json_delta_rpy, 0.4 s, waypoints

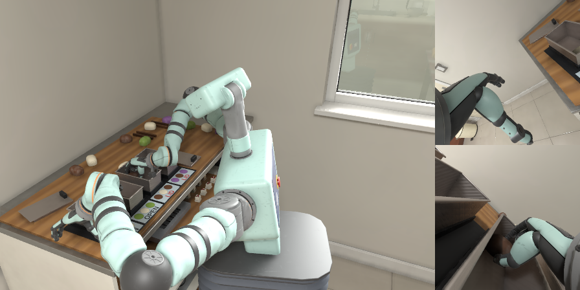R 515 -236 54, 42 -6 -90, 87 -26 42, 22, tips 12 14 104, 13 62 106, 5 37 56. L 463 268 184, 0 0 -100, -100 1 0, 81, tips 13 20 98, 17 -98 99, 3 -99 100. Base. Camera 2 943 849, 12 -87 -47, -99 -13 -1

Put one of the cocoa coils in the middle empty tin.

{"right": {"position": {"x": 4.0, "y": -1.0, "z": -5.9}, "rotation": {"roll": -0.1, "pitch": 0.1, "yaw": -0.2}, "grip": 0.18, "thumb": {"thumb_x": 0.2, "thumb_y": 4.5, "thumb_z": -0.7}, "index": {"index_x": 0.2, "index_y": -4.1, "index_z": -0.9}, "middle": {"middle_x": 0.0, "middle_y": 0.0, "middle_z": 0.5}}, "left": {"position": {"x": 0.2, "y": 0.2, "z": 0.0}, "thumb": {"thumb_x": -0.1, "thumb_y": 0.9, "thumb_z": -0.2}, "index": {"index_x": 0.1, "index_y": -0.1, "index_z": -0.7}, "middle": {"middle_x": 0.1, "middle_y": 0.0, "middle_z": 0.1}}, "base": {"forward": 0.0, "left": -0.2, "turn_left": 0.0}}
